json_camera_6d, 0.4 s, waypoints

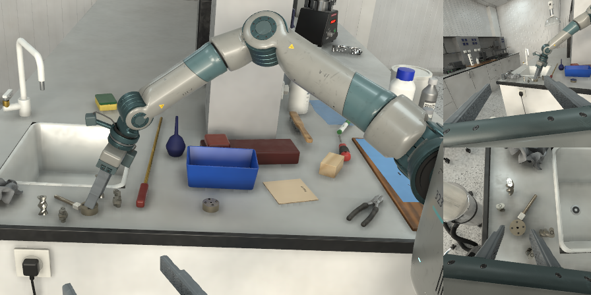R -314 119 1330, -45 78 42, 11 -42 90, 60. L -138 181 729, -52 -34 78, 85 -16 50, 128. Camera 752, 7 -90 -43
{"right": {"position": [-0.314, 0.119, 1.330], "rotation": [-0.884, -0.454, -0.109, 0.107, -0.423, 0.900], "gripper": 0.060}, "left": {"position": [-0.138, 0.181, 0.729], "rotation": [0.040, -0.927, -0.373, 0.851, -0.164, 0.498], "gripper": 0.128}}

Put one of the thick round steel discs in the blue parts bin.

{"right": {"position": [-0.327, 0.144, 1.344], "rotation": [-0.885, -0.454, -0.109, 0.106, -0.424, 0.900], "gripper": 0.060}, "left": {"position": [-0.138, 0.181, 0.729], "rotation": [0.041, -0.927, -0.373, 0.851, -0.164, 0.498], "gripper": 0.128}}
